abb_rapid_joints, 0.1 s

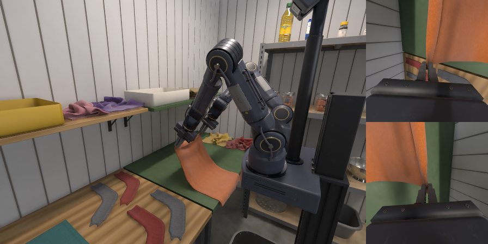R joints -4 42 33 115 -92 50 8, 482 -36 224, 53 0 -85, 85 0 53, 5. L joints 21 24 26 124 -92 27 -13, 481 216 223, 52 0 -85, -85 0 -52, 5. Torso joints 591. Base. Camera -39 904 585, 56 -79 -27, -82 -58 1
T_ROB_R: MoveAbsJ [-3.6,42.1,32.9,115.3,-92.0,49.9,8.0], vmax, fine, tool0;
T_ROB_R: g_MoveTo 5.3;
T_ROB_L: MoveAbsJ [21.3,24.3,25.8,123.7,-91.6,26.9,-13.0], vmax, fine, tool0;
T_ROB_L: g_MoveTo 5.4;
Set_torso [590.8];
Set_base [0.0,0.0,0.0];

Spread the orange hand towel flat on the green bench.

T_ROB_R: MoveAbsJ [-3.4,47.1,29.5,112.9,-100.2,48.3,12.4], vmax, fine, tool0;
T_ROB_R: g_MoveTo 6.8;
T_ROB_L: MoveAbsJ [22.0,31.4,24.9,121.4,-108.0,27.9,0.0], vmax, fine, tool0;
T_ROB_L: g_MoveTo 6.9;
